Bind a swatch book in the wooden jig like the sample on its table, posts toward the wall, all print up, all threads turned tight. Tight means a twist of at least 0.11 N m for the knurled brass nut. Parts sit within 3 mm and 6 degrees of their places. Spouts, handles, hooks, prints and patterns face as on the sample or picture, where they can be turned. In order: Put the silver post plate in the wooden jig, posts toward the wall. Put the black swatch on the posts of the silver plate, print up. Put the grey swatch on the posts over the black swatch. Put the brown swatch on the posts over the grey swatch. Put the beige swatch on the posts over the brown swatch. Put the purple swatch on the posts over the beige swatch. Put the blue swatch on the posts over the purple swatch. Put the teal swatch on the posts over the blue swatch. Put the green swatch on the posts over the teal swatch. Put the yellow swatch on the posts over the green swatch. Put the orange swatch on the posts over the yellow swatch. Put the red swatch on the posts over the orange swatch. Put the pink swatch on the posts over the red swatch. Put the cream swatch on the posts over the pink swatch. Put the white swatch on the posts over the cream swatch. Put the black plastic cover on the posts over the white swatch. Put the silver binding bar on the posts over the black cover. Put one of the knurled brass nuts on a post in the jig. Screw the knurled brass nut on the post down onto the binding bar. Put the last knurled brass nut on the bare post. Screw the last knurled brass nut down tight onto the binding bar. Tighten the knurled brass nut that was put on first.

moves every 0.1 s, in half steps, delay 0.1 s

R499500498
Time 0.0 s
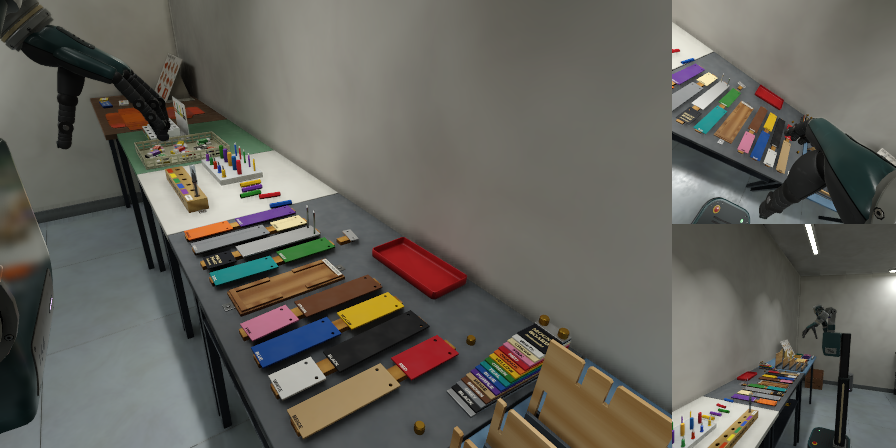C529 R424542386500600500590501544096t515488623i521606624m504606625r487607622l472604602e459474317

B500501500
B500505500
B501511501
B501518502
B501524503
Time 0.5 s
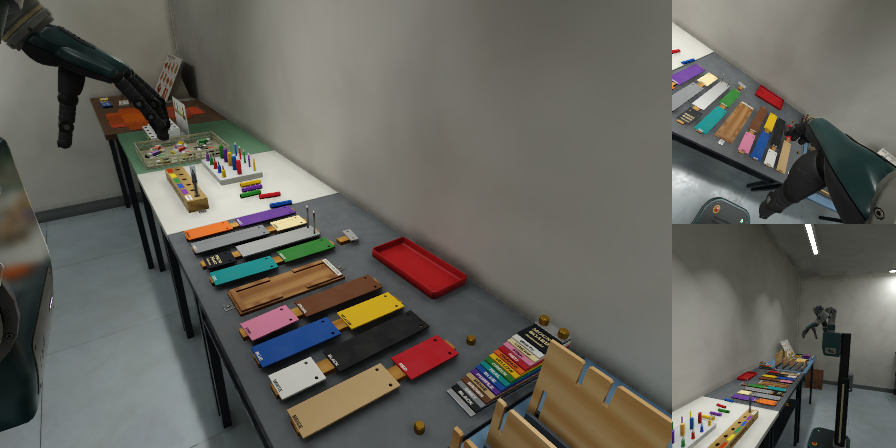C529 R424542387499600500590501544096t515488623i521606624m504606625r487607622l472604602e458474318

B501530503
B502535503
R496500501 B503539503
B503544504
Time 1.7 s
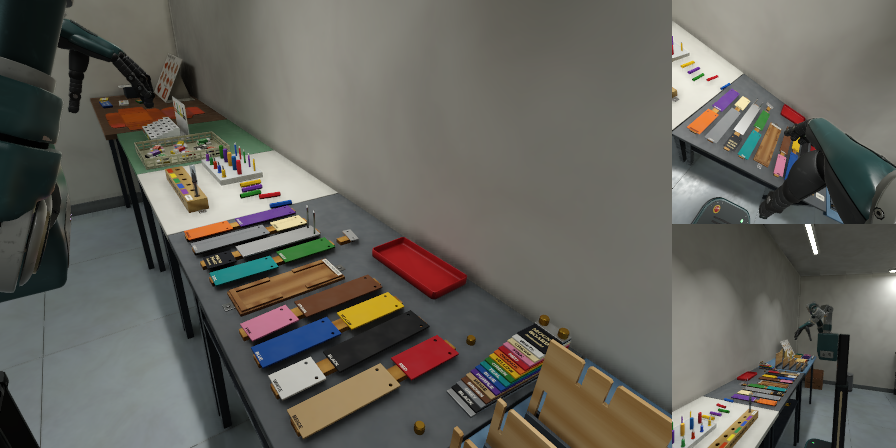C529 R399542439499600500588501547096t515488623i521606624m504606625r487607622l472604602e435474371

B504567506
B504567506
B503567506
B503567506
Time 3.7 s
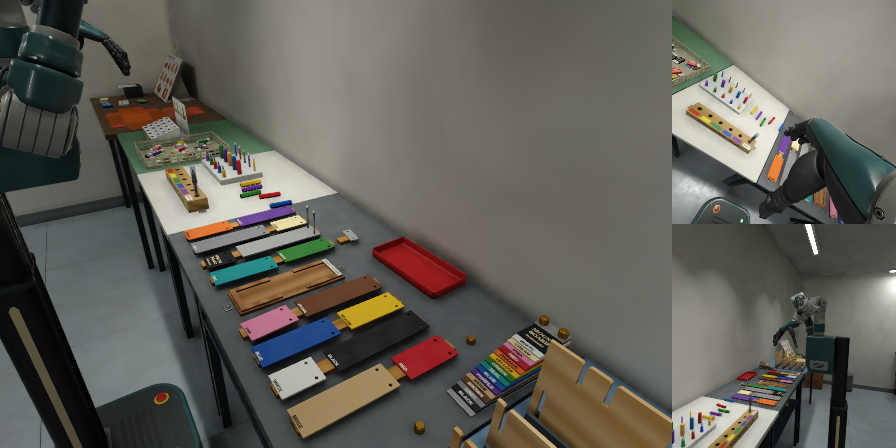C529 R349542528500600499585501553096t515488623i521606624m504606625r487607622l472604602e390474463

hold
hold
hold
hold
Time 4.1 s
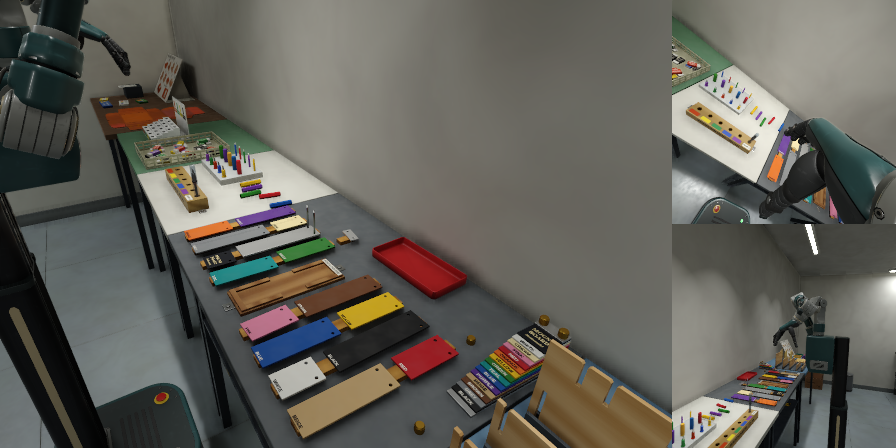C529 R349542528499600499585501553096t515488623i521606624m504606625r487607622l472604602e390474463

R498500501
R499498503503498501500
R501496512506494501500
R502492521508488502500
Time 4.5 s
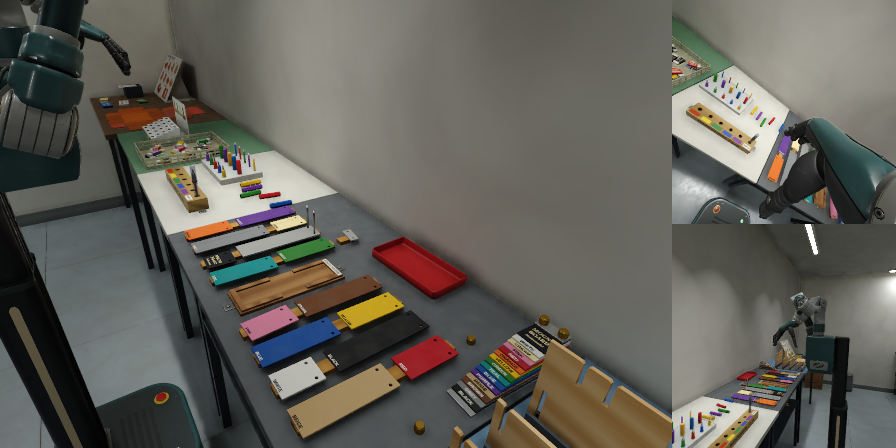C529 R349542529499600500585501553096t515488623i521606624m504606625r487607622l472604602e390474463

R504490531510484501500
R505486537514480500500
R508482545519476500500e521502491
R509476549521470498500e524502489
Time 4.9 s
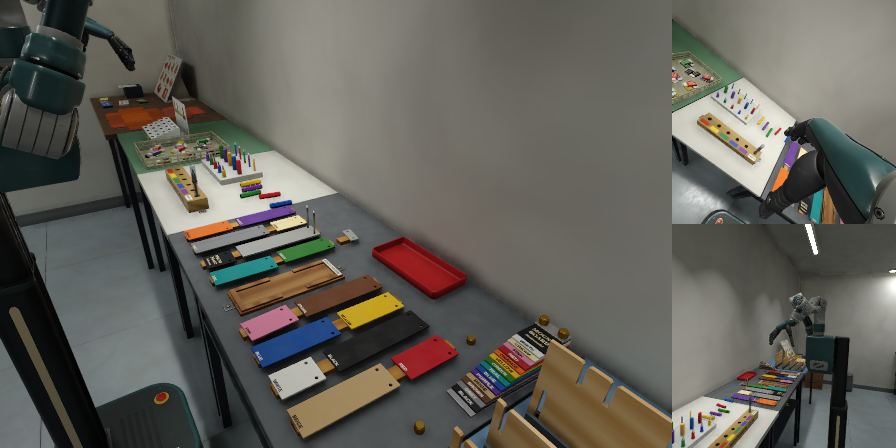C529 R350540534498600505580498560096t515488623i521606624m504606625r487607622l472604602e393475463

R509472554524466496500e529504490
R508466559527462494500e536508493
R511462560529458490500e539510491
R511458560530454487500e541512490
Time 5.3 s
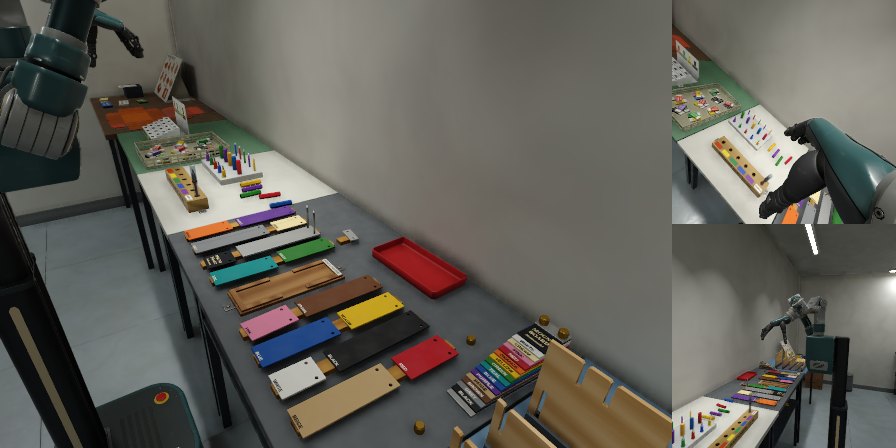C529 R352534547497597522562484577096t515488623i521606624m504606625r487607622l472604602e399476461

R511454557532450483500e544512487
R511450553535448477500
R511450546538444470500
R510454537539442465500e552522485
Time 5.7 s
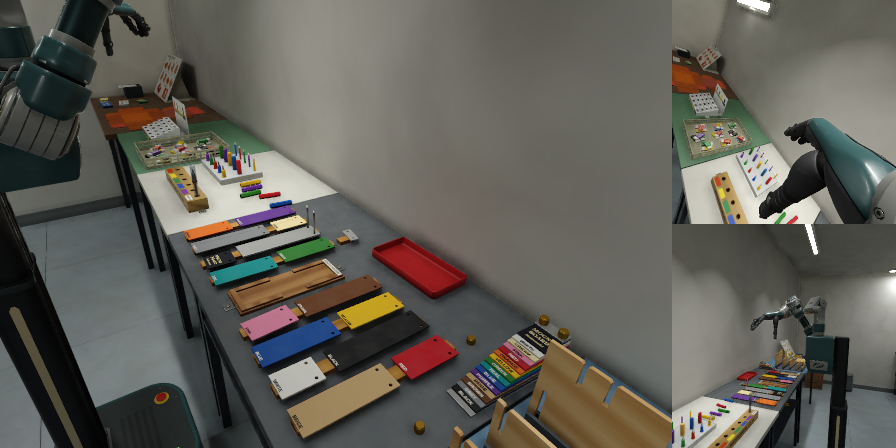C529 R354526558497592539535465587096t515488623i521606624m504606625r487607622l472604602e407478459

R512458528537442459500e553524482
R510466515538442453500e553526482
R511478505538440449500e558532483
R511492495538440441500e558536483
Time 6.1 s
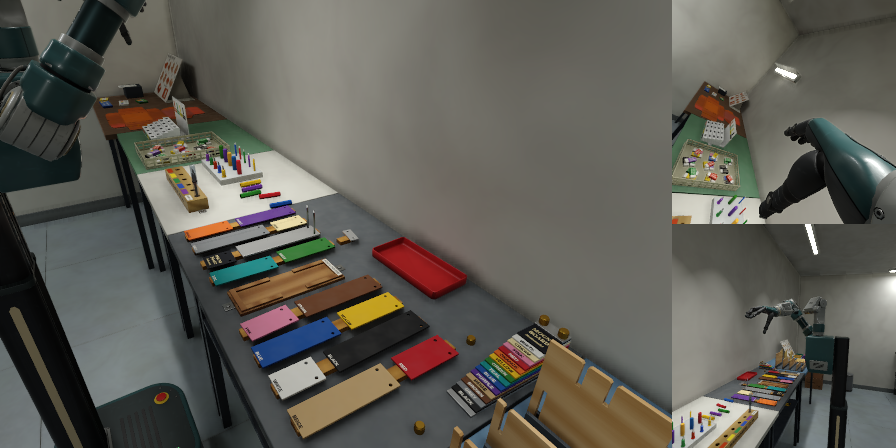C529 R357517566499580560487440579096t515488623i521606624m504606625r487607622l472604602e418483456

R514508486537440437500e557538481
R517528475534440432500
R520546465532440429500
R526564456531440427500
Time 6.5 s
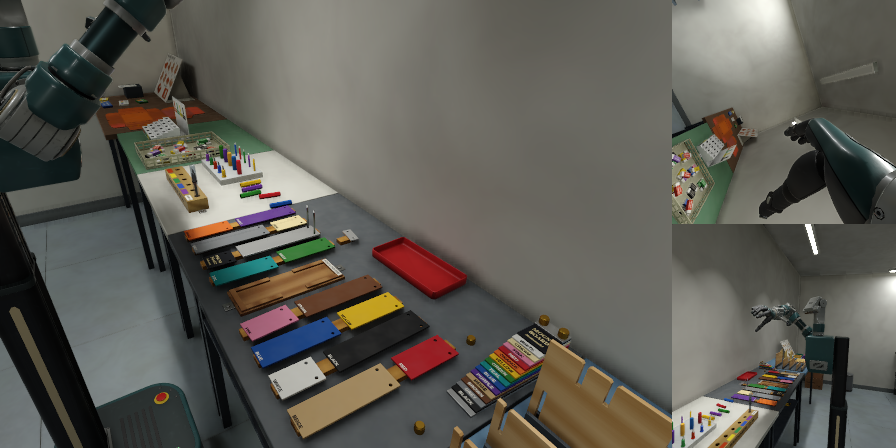C529 R360516565498559580428443539096t515488623i521606624m504606625r487607622l472604602e429489452

R533582449528440426500e551548476
R541600442524438424500e547548474
R551616435519438423500e544548473
R560626431514440424500e541548471
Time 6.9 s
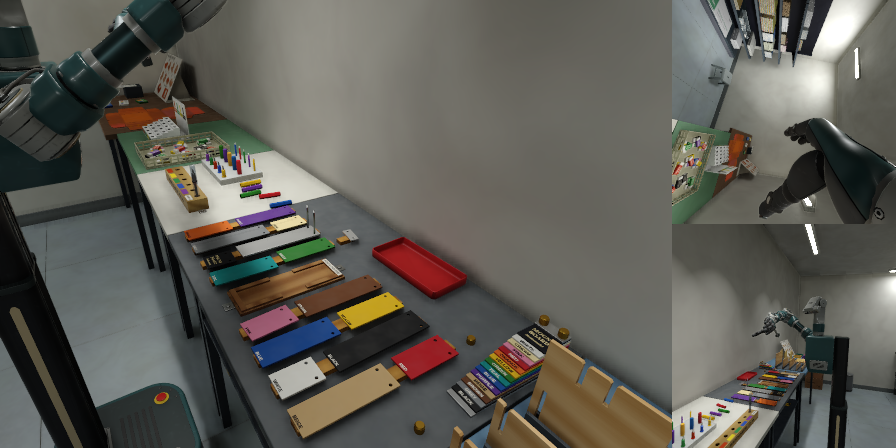C529 R367531555487545589401486493096t515488623i521606624m504606625r487607622l472604602e439499447

R571632427508440425500e536546471
R581636423502440427500e535548470
R589634417499440429500e531546470
R599632413494442432500e528546470
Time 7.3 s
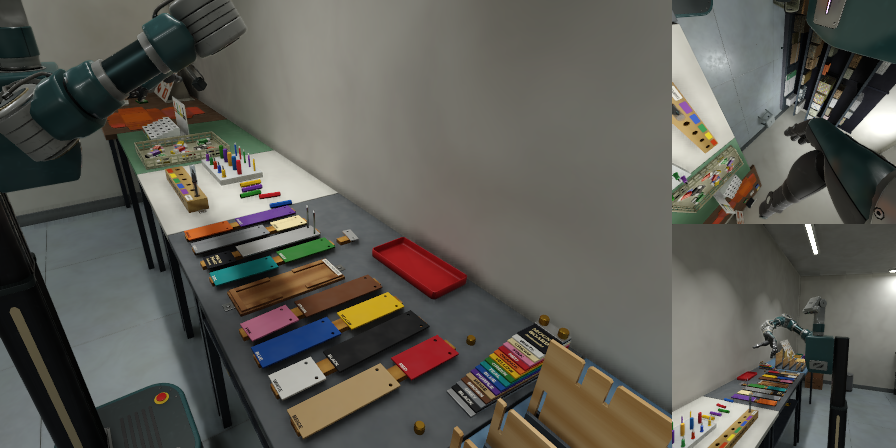C529 R381558539473547584420537453096t515488623i521606624m504606625r487607622l472604602e447509440

R604626410487444437500e525544469
R607618408482448440500e520542472
R607606408478450445500e517540475
R605592409475452447500e516538473
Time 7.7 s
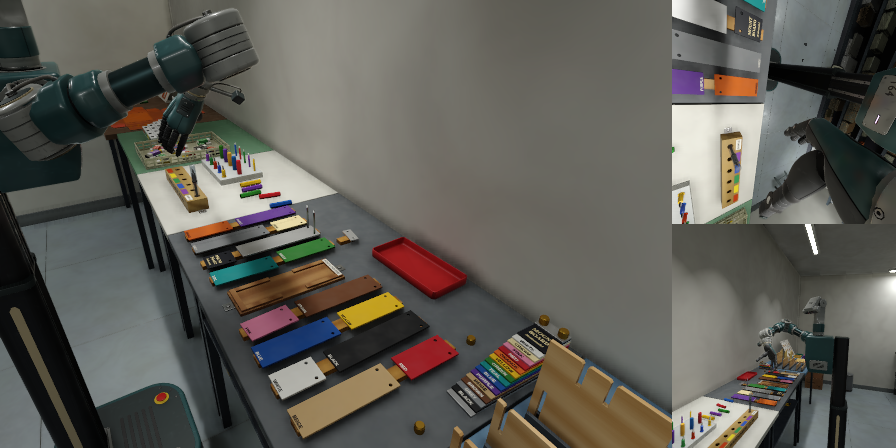C529 R399581523466563570461558429096t515488623i521606624m504606625r487607622l472604602e452519434

R604578410471456452500e513536477
R597566412470460455500e511532476
R591554416469466460500e509530477
R582542422470470465500e507530478
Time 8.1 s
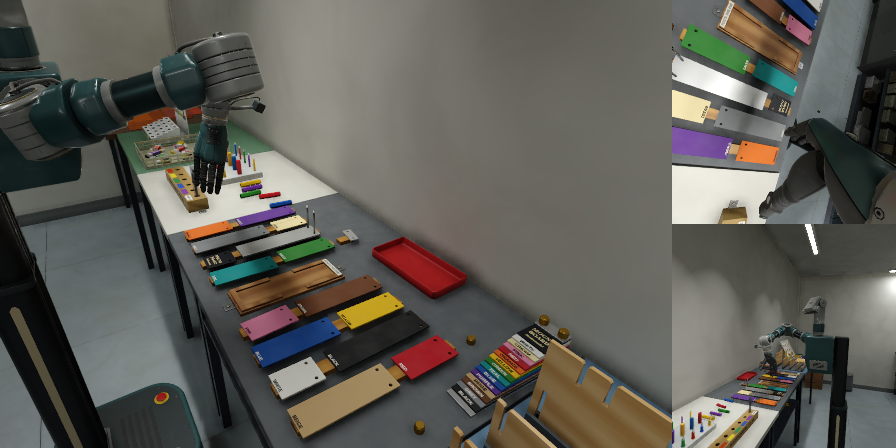C529 R424602500473586544512548413096t515488623i521606624m504606625r487607622l472604602e455526428

R574532427470474469500e507532478
R564524434471476471500e505528482
R555516442472480475500e504522485
R546510450477484479500e501516487
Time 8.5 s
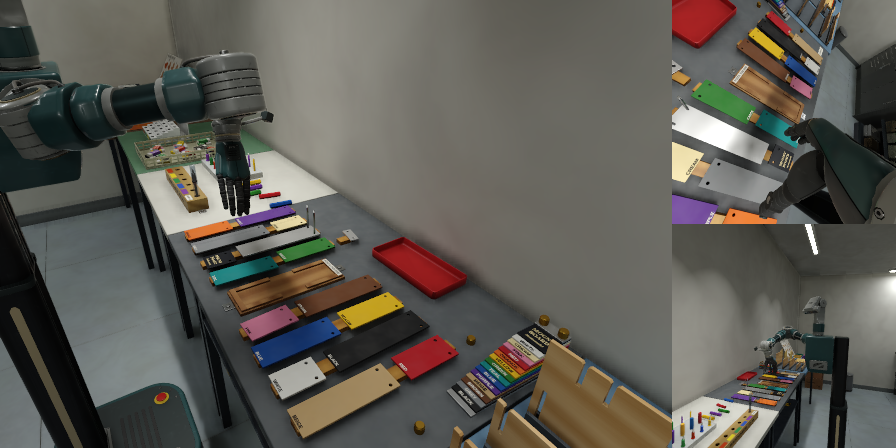C529 R441610484486597521539525411096t515488623i521606624m504606625r487607622l472604602e457532423

R539508457479488483500e503518486
R530506466483490485500e502514489
R521502474486492490500e502512492
R512500482490496492500
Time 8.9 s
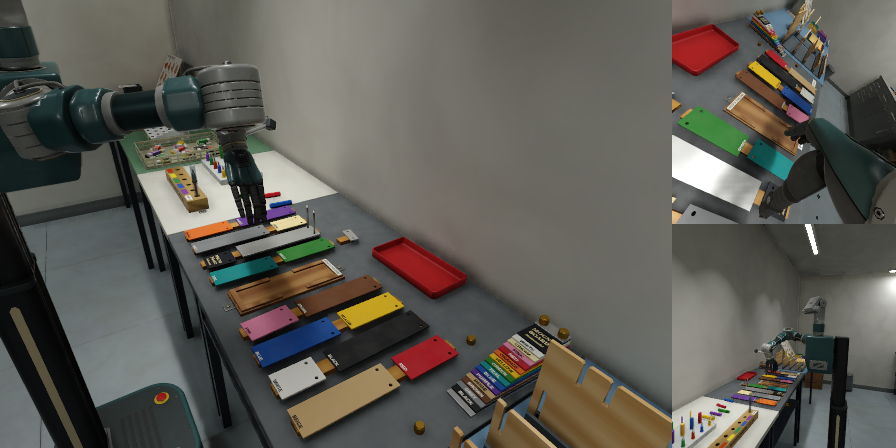C529 R449612475495600506549507413096t515488623i521606624m504606625r487607622l472604602e457536420

R505500489495498496500
hold
hold
R498498501499500498500
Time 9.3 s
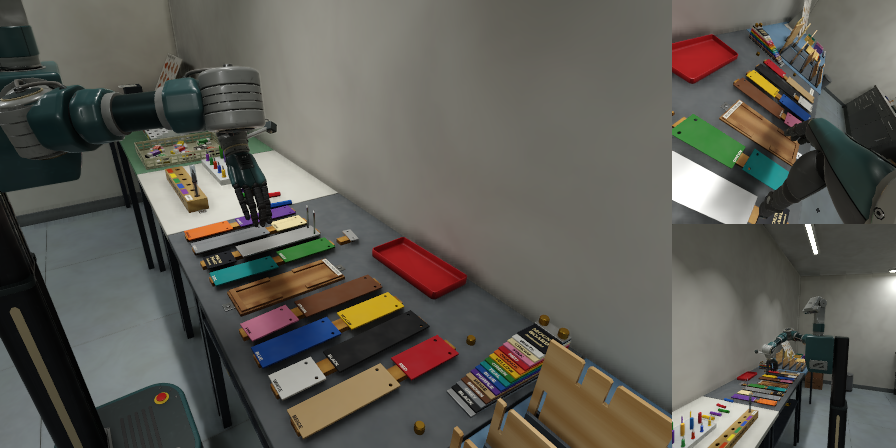C529 R452612471500600500552501414096t515488623i521606624m504606625r487607622l472604602e457536419

hold
hold
Rr500499500
Ri501500500m501500500r500480501l501492504
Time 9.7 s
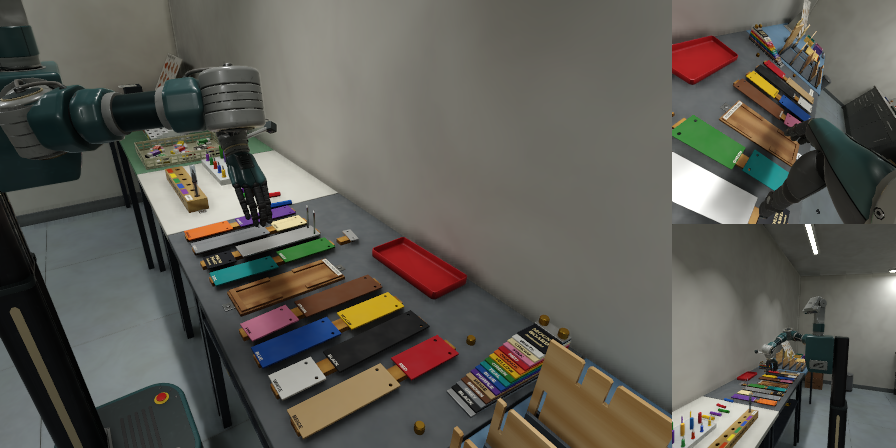C529 R453612471500600500552500414096t515488623i521606624m504606625r487607622l472604602e457536419

Ri502500500r501448487l503463506
Ri502500500m502500500r502437457l507439486
Rr502458447l506446460
Rr502486461l505473456
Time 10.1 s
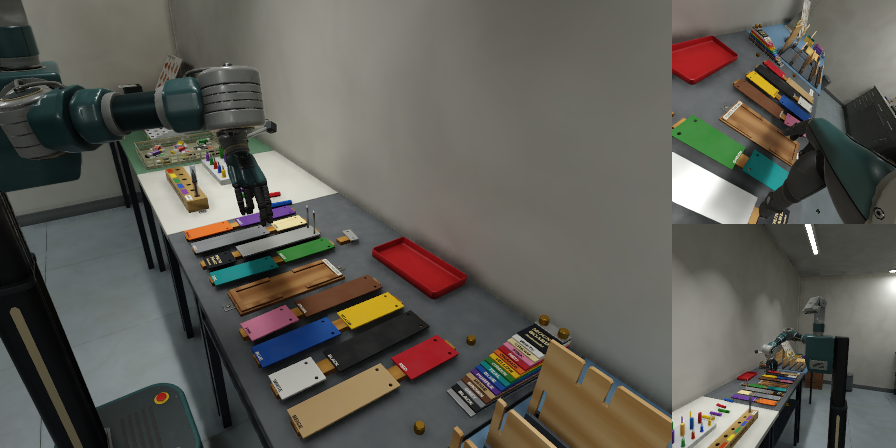C529 R453612471500600500552500414096t515488623i523606624m506606625r489545595l476552600e457536419

Rr501499487l501496474
Rr500500498l500500491
R498500504t500502501i501494501m500497500r500500497l500501494
R504500517t500508501i501489501m500492500e500492514
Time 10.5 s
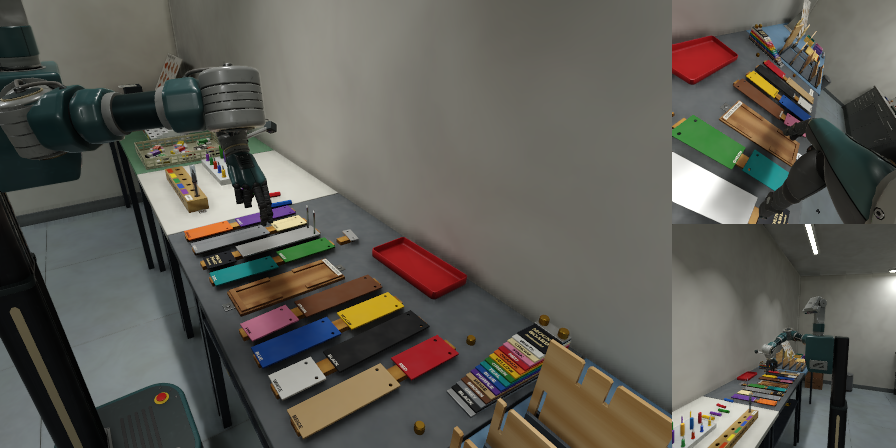C529 R453612471500600500552500414096t515488623i523606624m506606625r490540570l479539564e457536419

R510500534t500511501i500486501m500488500e497474535
R521500558t500512501i500488500m500488500e491458563
R529504577t500512500i500496500m500488500e491476578
R531524580499500498500t500505500i500496500m500495500e494508578
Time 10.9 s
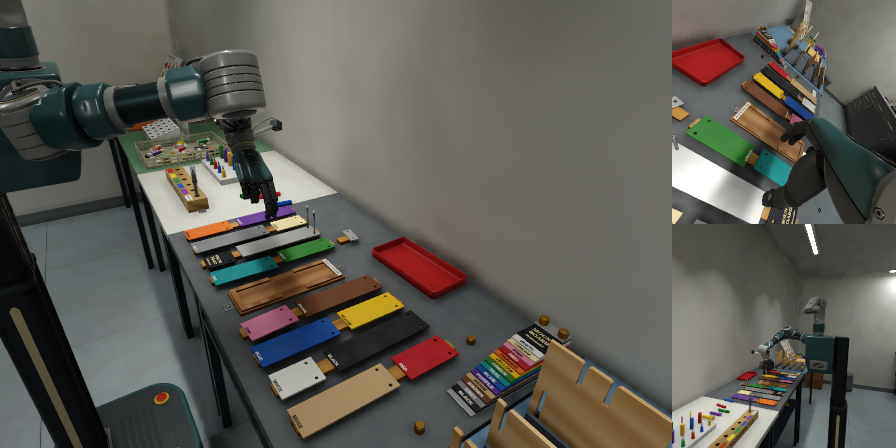C529 R456612479500600500552500414076t515500625i524589626m506593625r490540566l479539559e457532427

R527550571t500505500i500497500m500495500
R520572549497500499500t500505500m500498500r500500499
R512582533t500518499i499492500m500492499r500500497l500500498
R505582518t500502500i500499500m500499500r500500499l500499500
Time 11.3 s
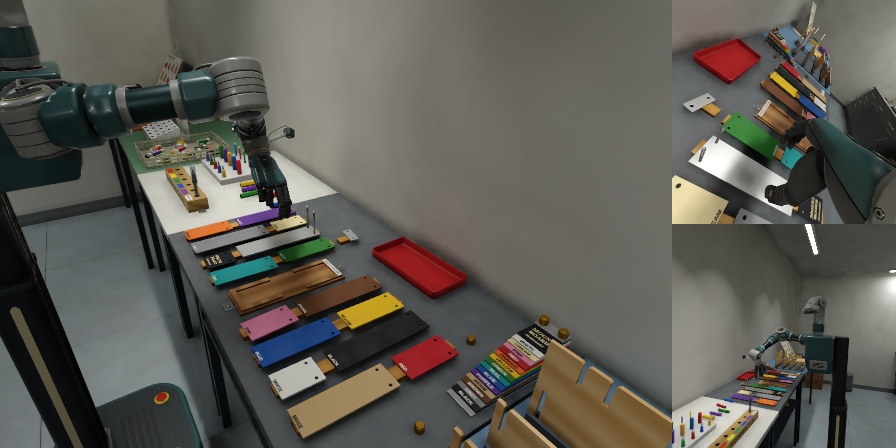C529 R461621492500600498551498414065t515507625i524586626m506587625r490540566l479539559e455536442

R501574509t500497500i500501500r500500501l500500501
R499556503501498497500e499544510
R498536501e498536501
R497514499e500518500
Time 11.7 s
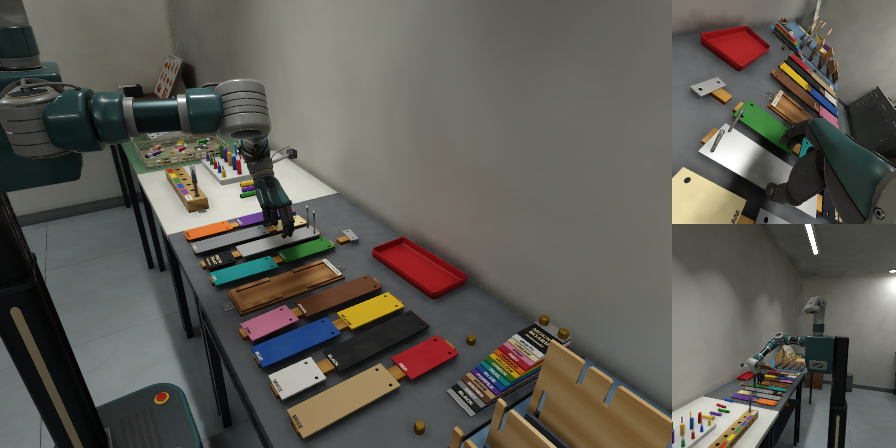C529 R462637494501600498552498415062t515509624i524585626m506586625r490540566l478539560e455547447

R497504499t500499500e500506500
Re499500503
hold
hold
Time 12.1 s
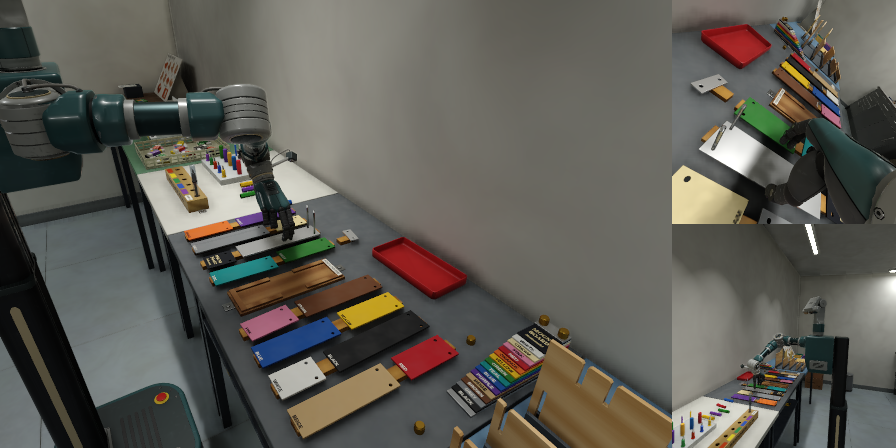C529 R462639494501600498552498415063t515508624i524585626m506586625r490540566l478539560e455549447

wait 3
R497498499
hold
R496498501
R496498501
hold
hold
R495514503
R494530506500502500500
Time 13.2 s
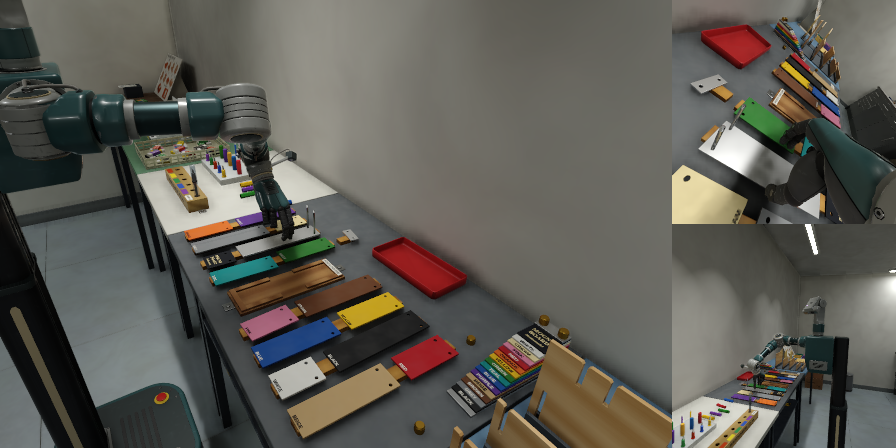C529 R462638494501600498552498415063t515508624i524585626m506586625r490540566l478539560e455548447

R493536504
R497530502
R497518499
hold
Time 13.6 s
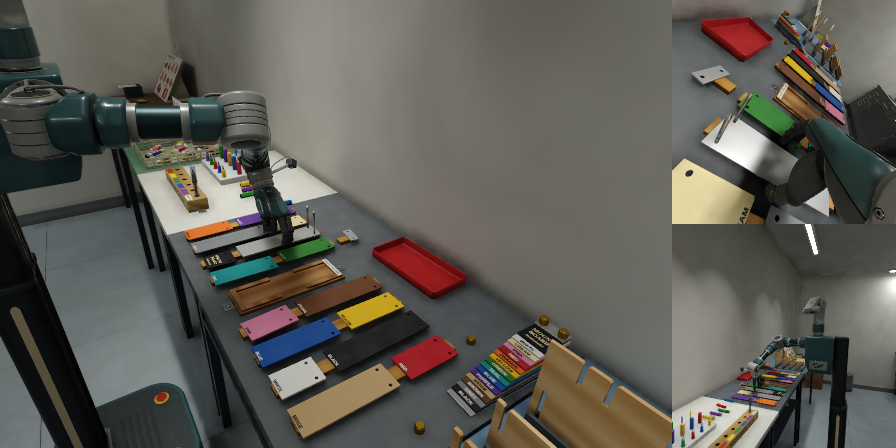C529 R462644495501600498551498414063t515508624i524585626m506586625r490540566l478539560e454553449

hold
Rt500503500i500498500m500497500
Rt500505500i500495500m500495500
hold
Rt500504500i500495500m500495500
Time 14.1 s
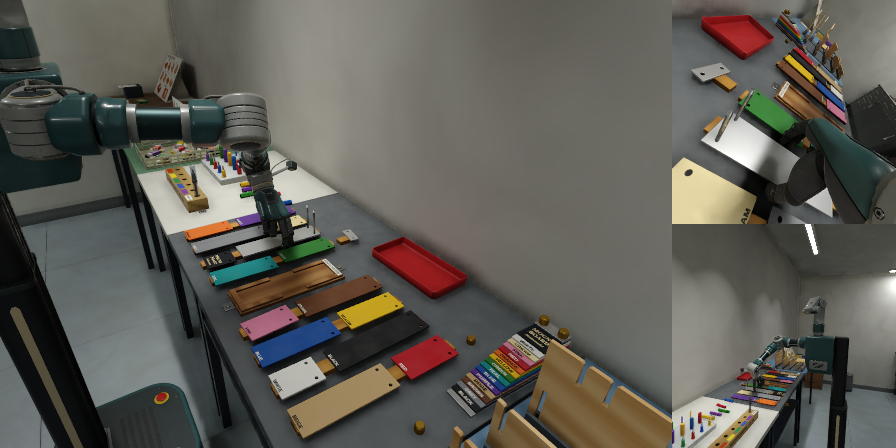C529 R462645495501600498551498414059t515510624i524584626m506584625r490540566l478539560e454553449

Rt500501500i500500499m500499500
Rt500505500i500498500m500498500r500500499l501500499
Rt500510499i500497500m500497499r500500497l501500497
Rt500511499i500496500m500496499
Rt501511499i500494500m500494499r500500497l501500497
Rr500500497l501500497
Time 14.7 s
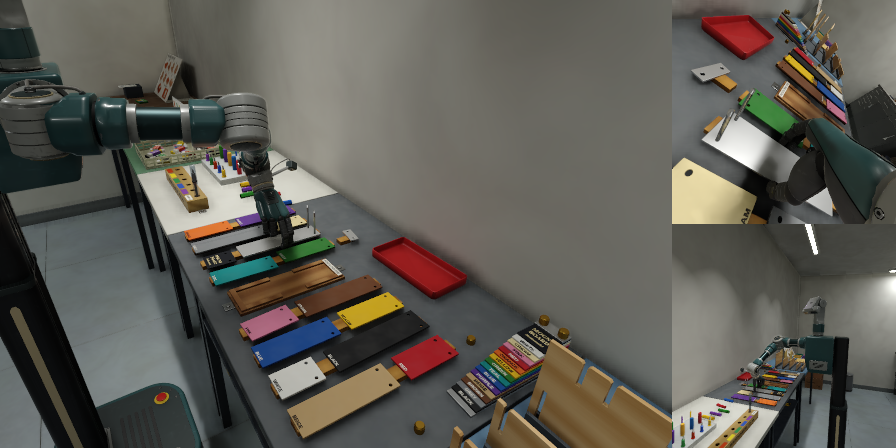C529 R462645495501600498551498414055t515512624i524581625m506582625r490540564l479539558e454553449

Rr500500497
Rr500500497l500500498
Rr500500497l500500498
R497496502
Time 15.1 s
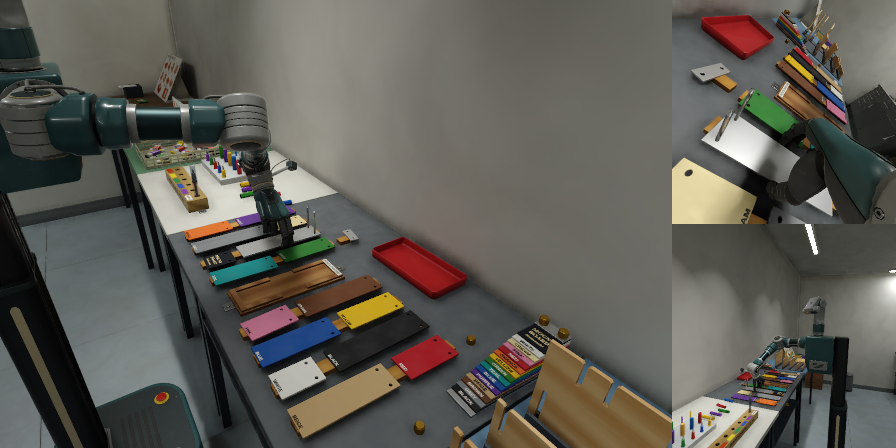C529 R462645495501600498551498414054t515512624i524581626m506581625r491540560l479539554e454553449

R498482501r500501498l500501498
R498466497
R504456473
R508456447i499494499r499501499l500501499
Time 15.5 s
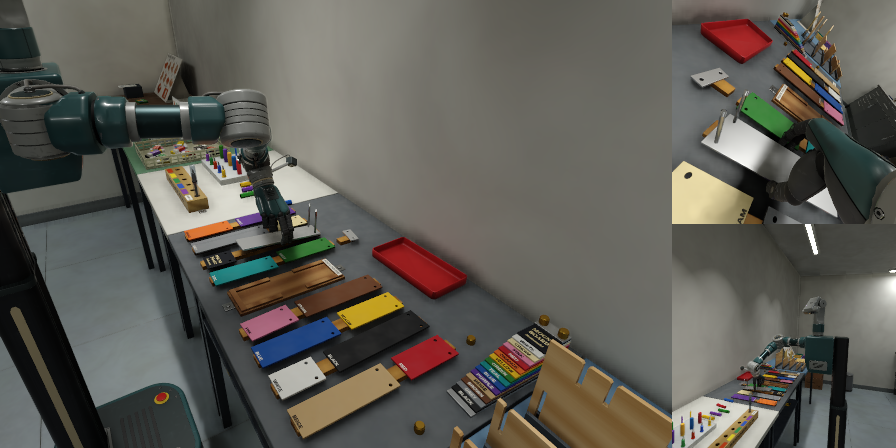C529 R462641494501600498552498414054t515512624i524581626m506581625r491541558l479540552e454551448

R515470418
R520484403
R521496397r500501499l500501499
R521498397498500501500
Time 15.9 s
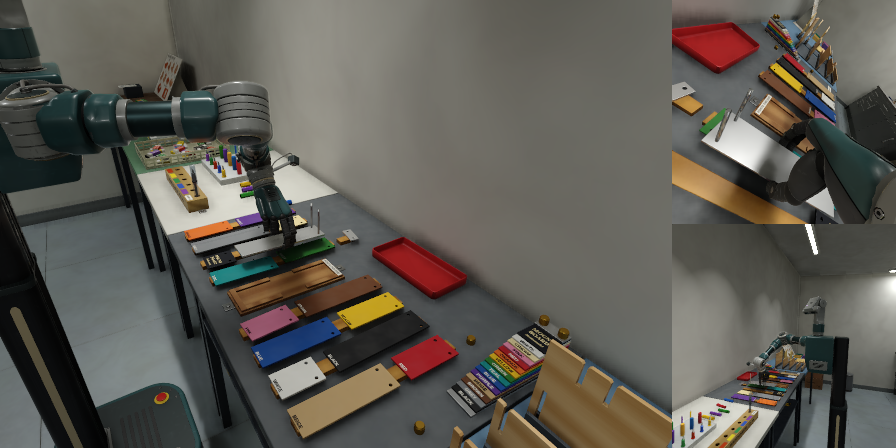C529 R466636477501600498551498414054t515512624i524581625m506581625r490541557l478541551e458545434

R519500399
R519500401
R516508408e489514407
R516514422
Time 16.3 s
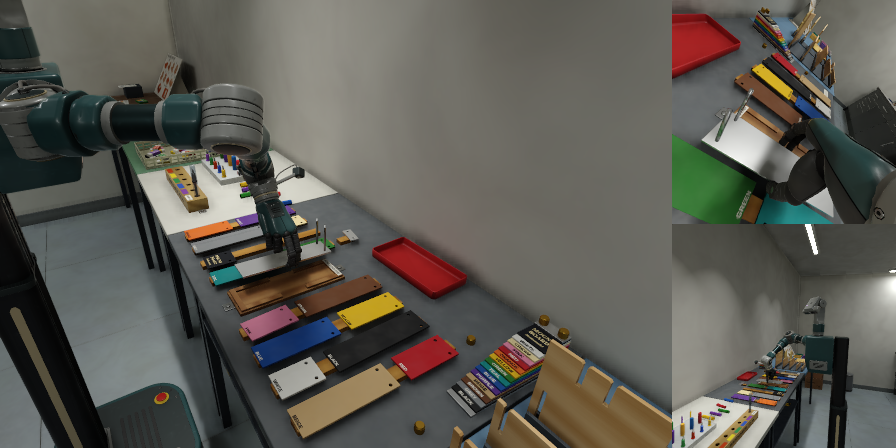C529 R470637457500600498552498414054t515512624i524581625m506581625r490542556l478542551e457543414

R510524446
R505526471
R499520488
hold
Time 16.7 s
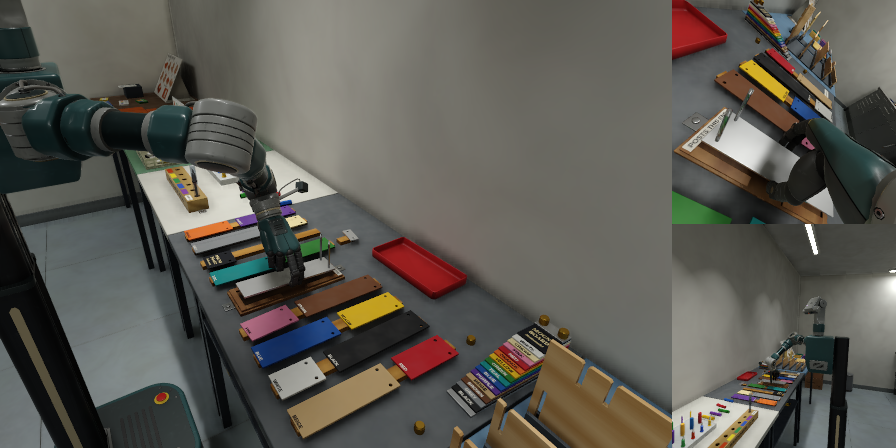C529 R472642447500600498551498414054t515512624i524581625m506581625r490542556l478542551e456546403

R498500501
Re496518483
Re496520486
hold
